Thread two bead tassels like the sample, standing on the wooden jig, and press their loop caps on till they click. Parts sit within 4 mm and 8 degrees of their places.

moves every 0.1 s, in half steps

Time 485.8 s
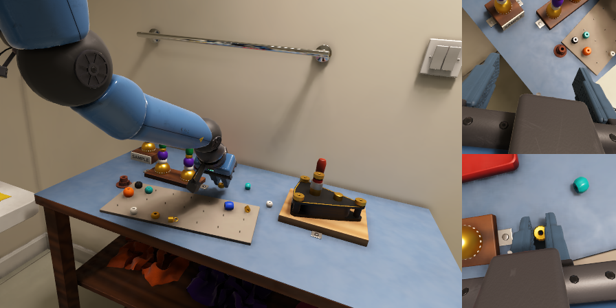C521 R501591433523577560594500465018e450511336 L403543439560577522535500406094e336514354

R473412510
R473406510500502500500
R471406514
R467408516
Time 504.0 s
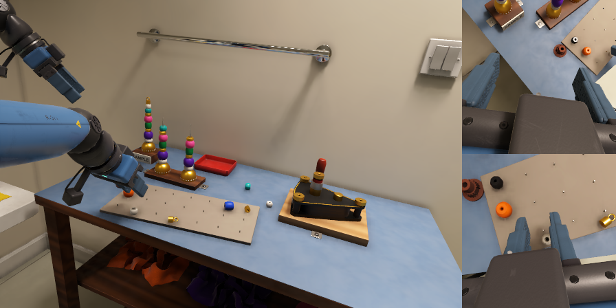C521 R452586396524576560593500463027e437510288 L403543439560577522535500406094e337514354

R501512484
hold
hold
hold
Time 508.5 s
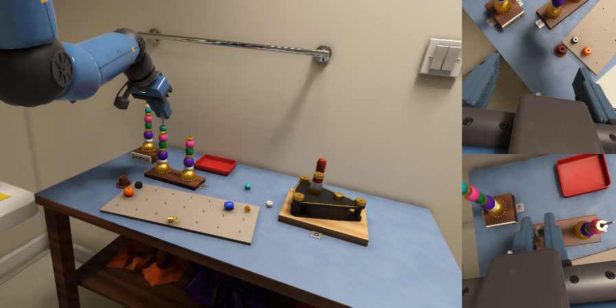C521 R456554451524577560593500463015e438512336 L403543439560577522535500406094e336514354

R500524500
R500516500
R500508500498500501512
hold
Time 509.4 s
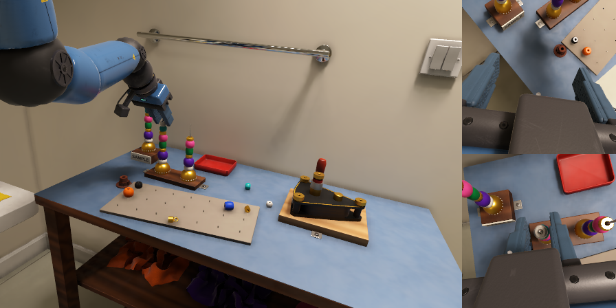C521 R456558451524577559593500463027e438512336 L403543439560577522535500406094e336514354

hold
R495500486500496500500
R489502468497492502500
R484506447491486504500
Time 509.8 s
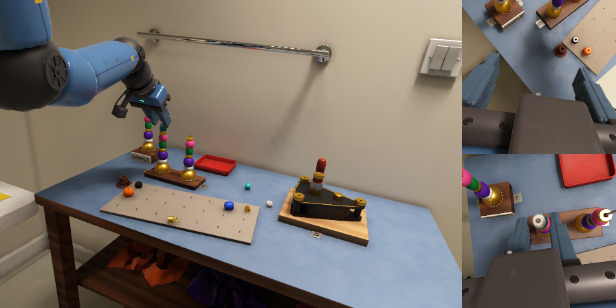C521 R455558446520579559594500467027e438513333 L403543439560577522535500406094e336514354

R479510431485478503500
R477514425481472504500
R479514426479470505505
R480514428480470503500
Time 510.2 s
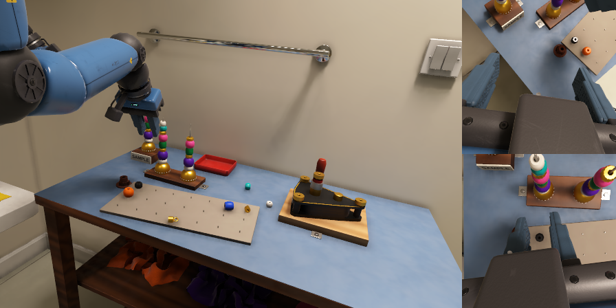C521 R450561430506587549599500488027e438514322 L403543439560577522535500406094e336514354

R482516431478468501500
R487516438478470501500
R490516443478470501500
R497514448479470498500
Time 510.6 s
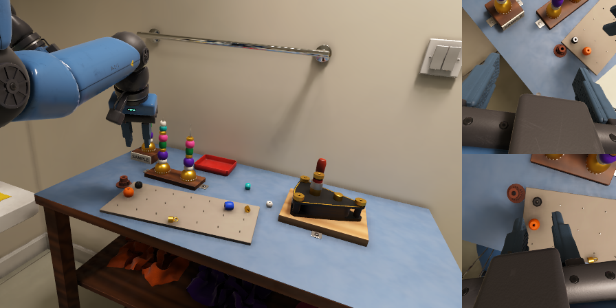C521 R447565416496594535599500512032e438514317 L403543439560577522535500406094e336514354

R502514452478470496500
R507514458478470496500
R513514463479470495500
R518514470480470493500
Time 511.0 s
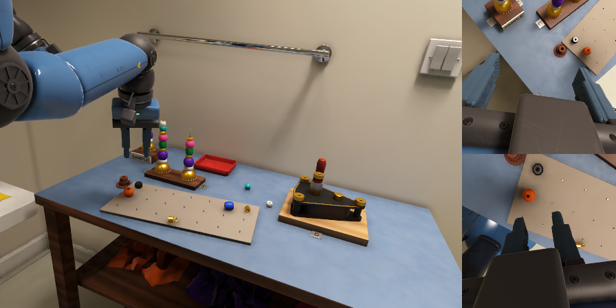C521 R449568407493598518594500535032e438514317 L403543439560577522535500406094e336514354

R521514475481470491500
R524514478481470491500
R526514478480470490500
R527514480482470489500
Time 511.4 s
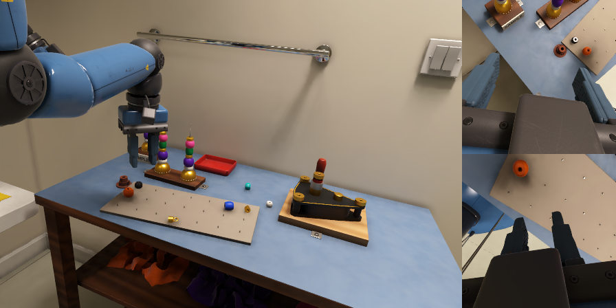C521 R455571402498600503583500556032e439514322 L403543439560577522535500406094e336514354

R526514481483470487500
R525514480484470485500
R525512480484470485500
R526512478487470485500
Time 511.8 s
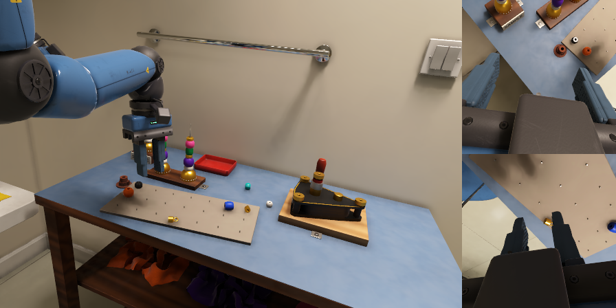C521 R461574398509599491568500573032e439514324 L403543439560577522535500406094e336514354

R527514480487470485500
R527514480487470482500
R527514483489470481500
R532514486489470481500
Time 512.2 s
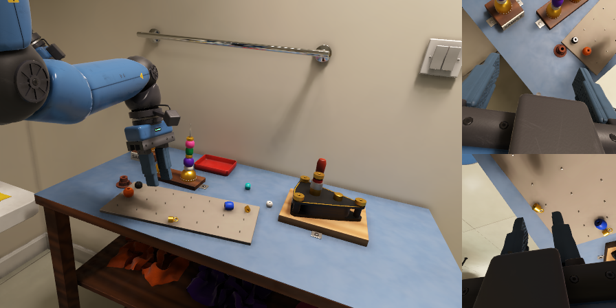C521 R467578393525596486549500587032e439514323 L403543439560577522535500406094e336514354

R536514491491470481500
R540512498491470481500
R547514503493470480500
R553514508495470479500
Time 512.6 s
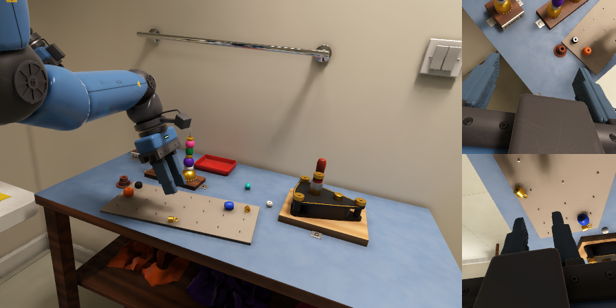C521 R477581393542590488527500596032e439514323 L403543439560577522535500406094e336514354

R557514513495470479500
R561512520497470480500
R565512525499470478500
R570512528499470478500
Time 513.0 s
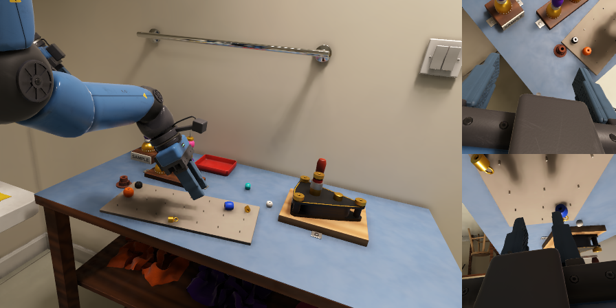C521 R491584398558582497504500600032e439514324 L403543439560577522535500406094e336514354

R570512531500470480500
R566514529503472480500
R562512527503474480500
R546508519502480486500
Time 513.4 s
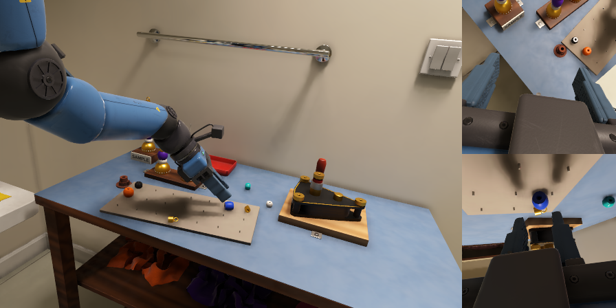C521 R505587404568573511484501599032e441514327 L403543439560577522535500406094e336514354

R527504513501488492500
R512500506502494496500
hold
hold
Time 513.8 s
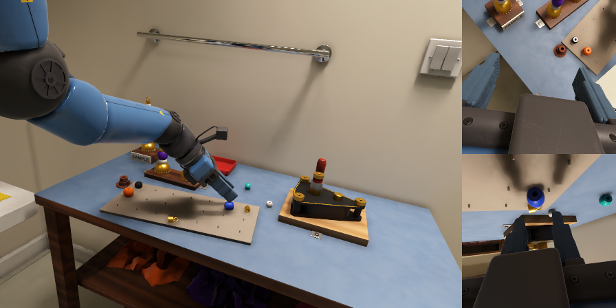C521 R507587405569571514480500598032e442513328 L403543439560577522535500406094e336514354

hold
R500514500502504499500
R500528500502506499500
R500534500500506500500
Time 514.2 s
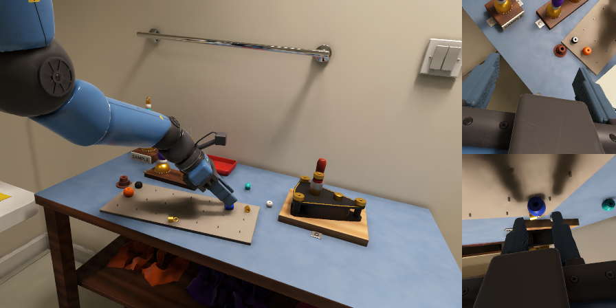C521 R507591405570570512483500598032e443513330 L403543439560577522535500406094e336514354

R500532500500508500500
R500520500
R500508500
hold
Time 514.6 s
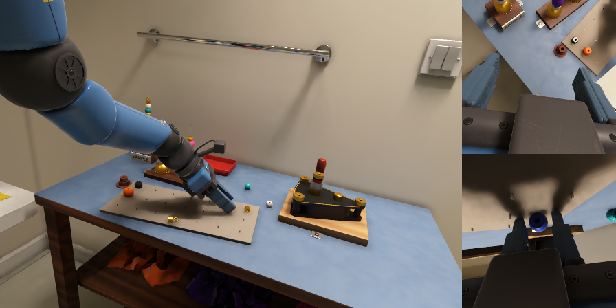C521 R507595405570570510486500599032e444512334 L403543439560577522535500406094e336514354

hold
R499500498498500501467
hold
hold
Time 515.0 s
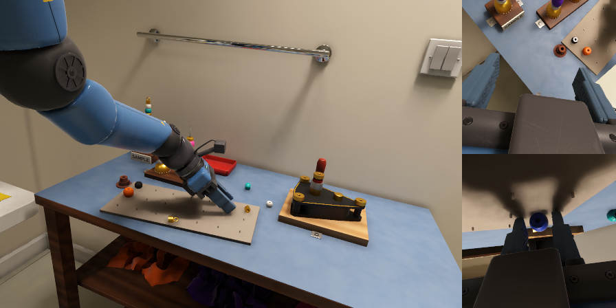C521 R507595405570571510485500599031e444512334 L403543439560577522535500406094e336514354

hold
hold
hold
hold
hold
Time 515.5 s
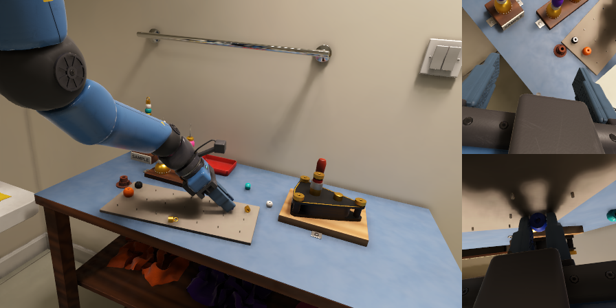C521 R507595405570571510486500599020e444512334 L403543439560577522535500406094e336514354

R500490500501500504500
R500478500500500510500
R496468501497502520500
R488466501497502530500
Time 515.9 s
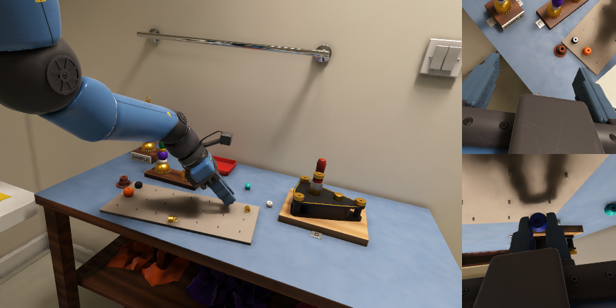C521 R507590405562578509486500599020e444513332 L403543439560577522535500406094e336514354

R480478503496502535500
R471494504494504536500
R468500506494506536500
R466502508496506535500
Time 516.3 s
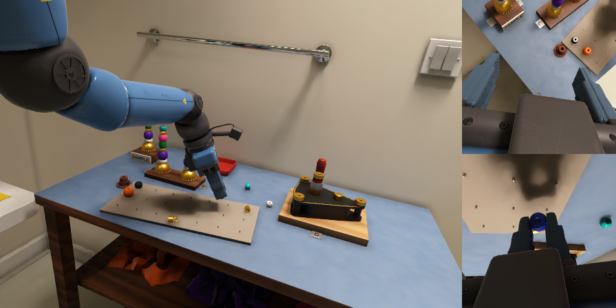C521 R500588406538592504490500599020e445512333 L403543439560577522535500406094e336514354

R466502508497506537500
R466504505497506537500
R466502505497506537500
R465502503497506537500
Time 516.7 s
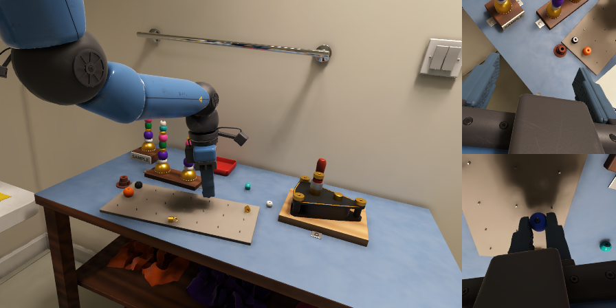C521 R492589408511599501494500600020e449511338 L403543439560577522535500406094e336514354

R466502505497506537500
R465504506498506538500
R466502508500506537500
R466502505500506537500
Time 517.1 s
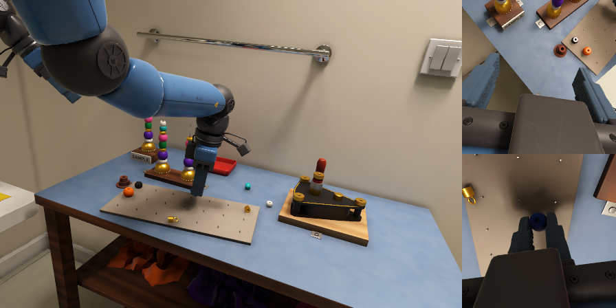C521 R485590409483598500499500600020e454509343 L403543439560577522535500406094e336514354

R465502503500506537500
R466500505501504536500
R466502505500504534500
R469502505501506532500
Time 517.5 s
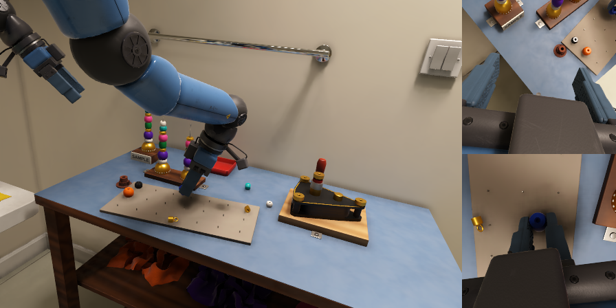C521 R477590410457590502503499600020e460505348 L403543439560577522535500406094e336514354

R478500504499504523500
R488498501501502514500
hold
R498500501
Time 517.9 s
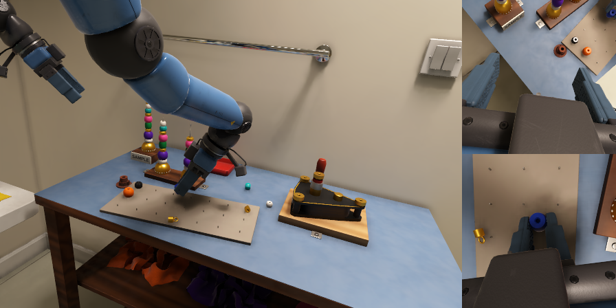C521 R475590410448586503505499600020e463503351 L403543439560577522535500406094e336514354

hold
hold
R499510498
R499520498
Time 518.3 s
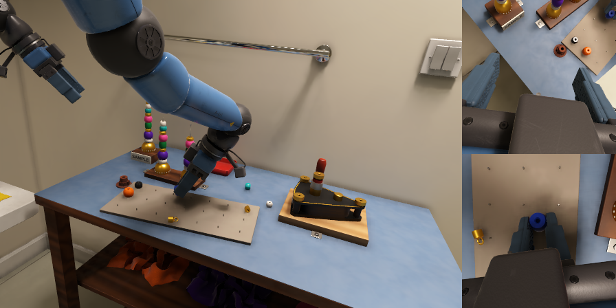C521 R474592410448586503504500600020e464503352 L403543439560577522535500406094e336514354

R500522500
R501520502
R500512500
R502506499500500500513
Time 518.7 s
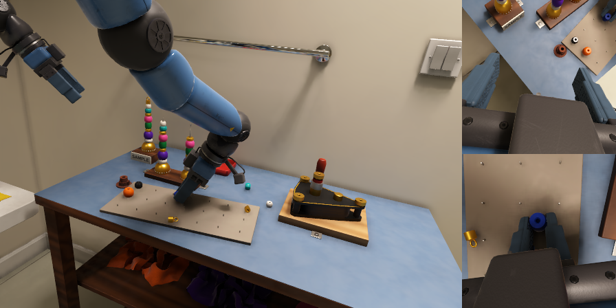C521 R474596410448586503504500600020e466500355 L403543439560577522535500406094e336514354

hold
hold
hold
hold
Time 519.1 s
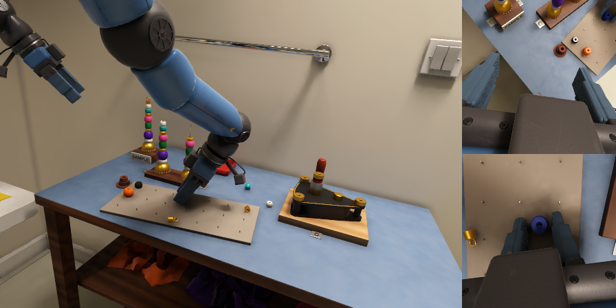C521 R475596410448586503504500600033e466500356 L403543439560577522535500406094e336514354

hold
R501486502499500498500
R506472505498500494500
R523456515499500486500
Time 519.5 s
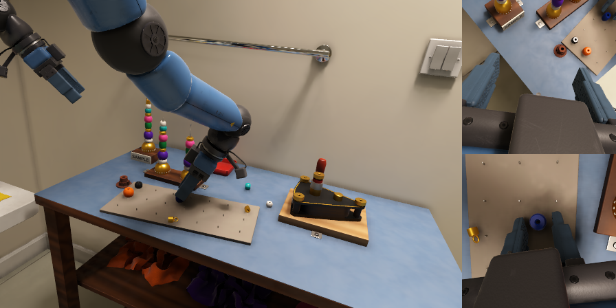C521 R476592411451587502505500600033e464502353 L403543439560577522535500406094e336514354

R539446523500498476500
R551446532499498468500
R556452536498498467497
R560458538498498467500
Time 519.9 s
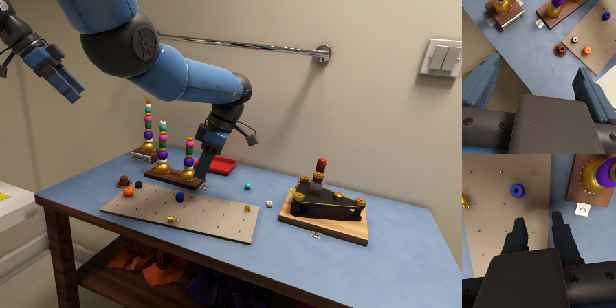C521 R488580419474596501503500600033e461503353 L403543439560577522535500406094e336514354

R560462538499498464500
R559464536499498464500
R560462538499498464500
R563462538500500466500
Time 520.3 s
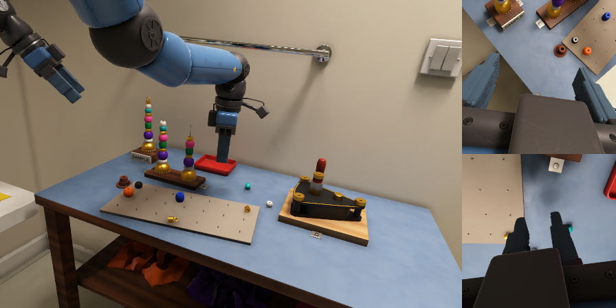C521 R501572427501600500502500600030e462500358 L403543439560577522535500406094e336514354

R565464539501498464500
R568468539500498466500
R567470541499500471500
R552478534499500481500
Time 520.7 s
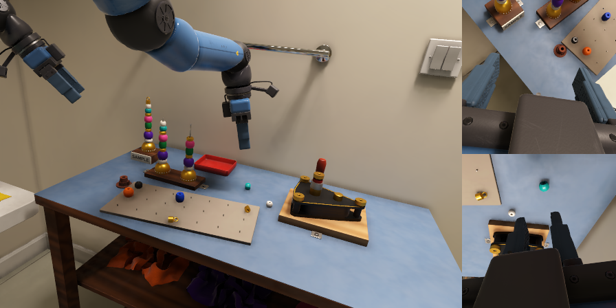C521 R516565436523597499501500600030e464495366 L403543439560577522535500406094e336514354

R533490521501498492500
R514498509
hold
R499498498
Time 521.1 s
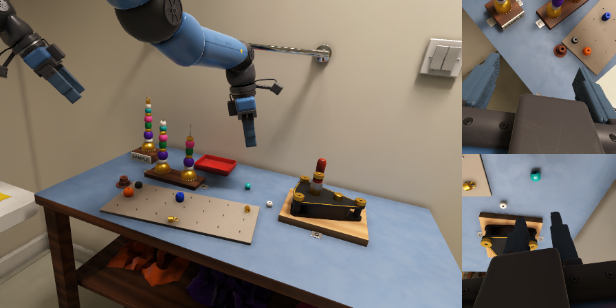C521 R519565438525597500501500600030e466491369 L403543439560577522535500406094e336514354

hold
hold
R500510500e498508501 L500508500e500508500
R500524500e498522501 L500522500e500524500
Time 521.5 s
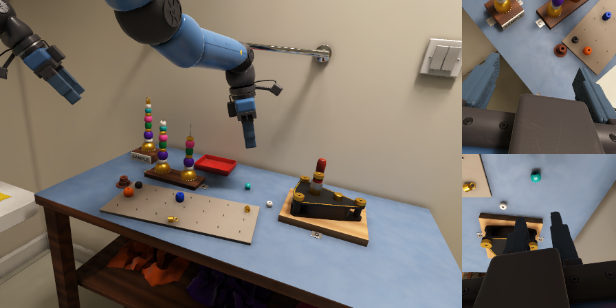C521 R519566438525597500501500600030e466492369 L403544439560577522535500406094e336515354

R500536500e498536501 L500536500e499536498
R500546500e500538503 L500548500e499540498
R500550500e501538504 L500550500e499540498
R500542500e500538503 L500542500e499540498
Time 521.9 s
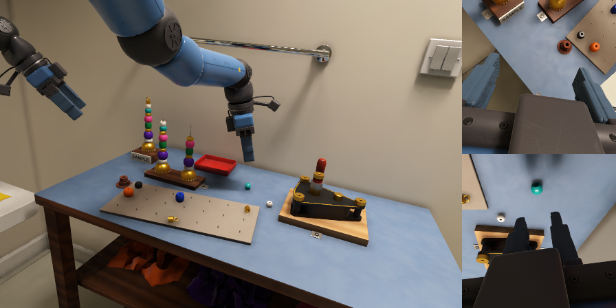C521 R519577438525597500501500600030e467500369 L403555439560577522535500406094e336523354

R500536500e500540500 L499536498e500540500
R500538500e500540500 L499538498e500540500
R499540498e500540500 L500540500e500540500
R500538500e500540500 L500538500e500540500
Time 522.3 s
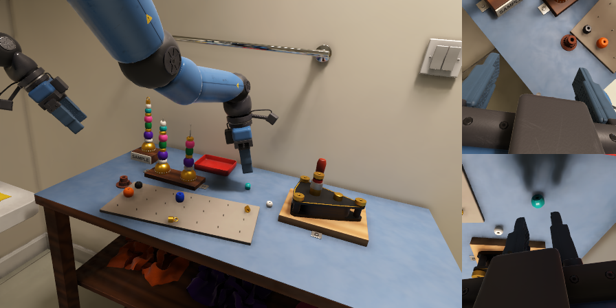C521 R519585438525597500501500600030e467509369 L403563439560577522535500406094e336532354

R500538500499500498500e500540500 L500538500e500540500
R500532500e499542498 L500532500e500540500
R500516500e498536497 L500518500e501532502
hold
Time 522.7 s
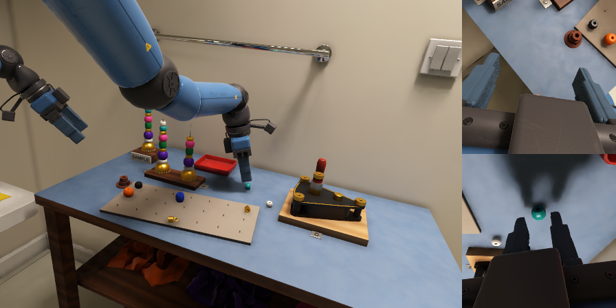C521 R519591438526597500501500600030e466518369 L403569439560577522535500406094e336540354

hold
hold
hold
hold
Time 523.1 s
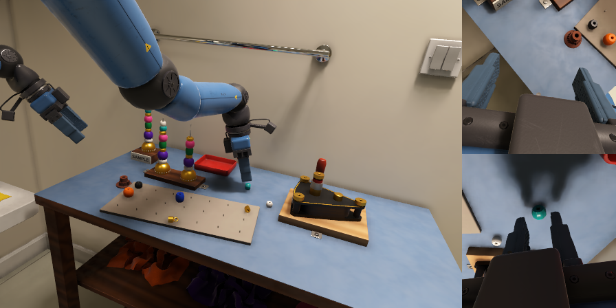C521 R519591438526597500501500600030e466518369 L403569439560577523535500406094e337540354

R500516500
R499530498
R499534498
R500530500
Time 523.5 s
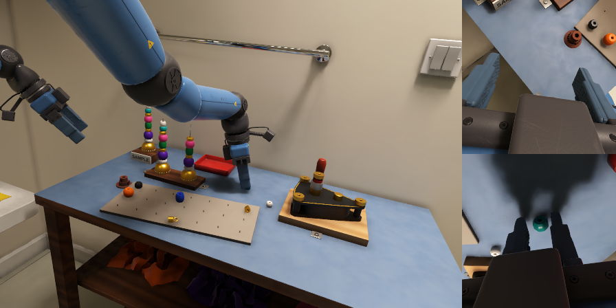C521 R519597437526597499501500600030e467516370 L403569439560577522535500406094e337540354

R500520500
R500510500
R500502500501502502500
hold
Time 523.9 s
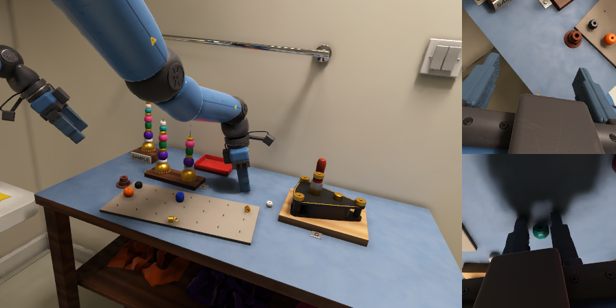C521 R519599438525597500501500600030e468515372 L403569439560577522535500406094e337540354

hold
R500500500500500500470
hold
hold
hold
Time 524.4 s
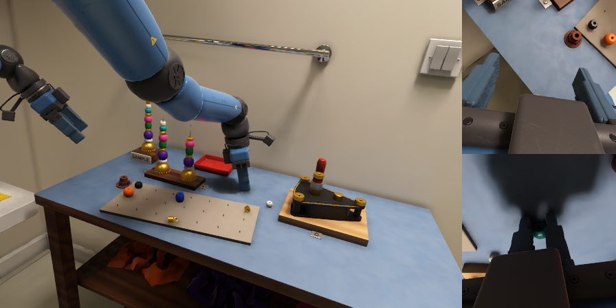C521 R519599438525597500502500600019e468515372 L403569439560577522535500406094e337540354

hold
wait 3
R497494500500502503500
R493490500500506507500
R487482502501514514500
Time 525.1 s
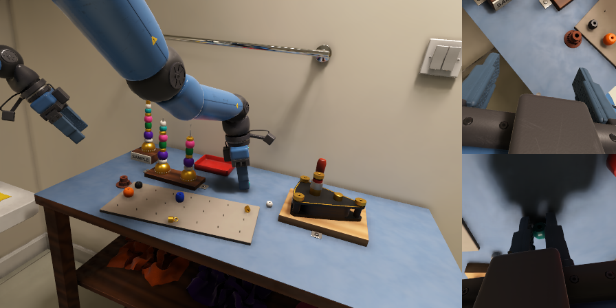C521 R518597438521598499505500600018e468515372 L403569439560577522535500406094e337540354

R480474503503520520500
R478470504503522525500
R477470502504524526500
R476466505504524526500
